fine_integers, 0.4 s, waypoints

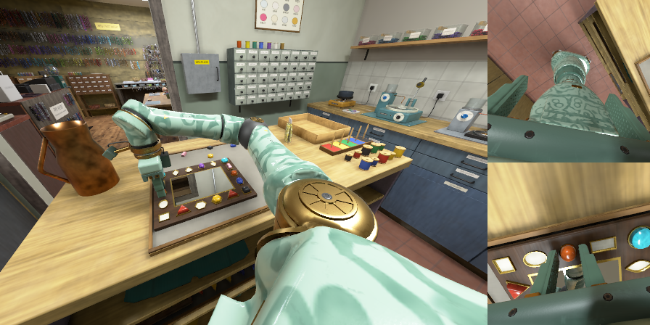R 461 -333 1104, 0 0 -100, 74 -67 0, 29. L 337 90 1392, 0 0 -100, 0 -100 0, 110. Base. Head -68 32. Camera 90 -83 1427, 33 -79 -52, -92 -38 0
46142,-33342,110396,-28715,-12738,-35,2939,33714,8980,139164,31405,32,-27,11000,0,0,0,-11789,5504

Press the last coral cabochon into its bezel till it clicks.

46102,-33336,111621,-28717,-12737,-39,2939,33679,8981,139173,31403,32,-19,11000,2,-5,-2,-11771,5501
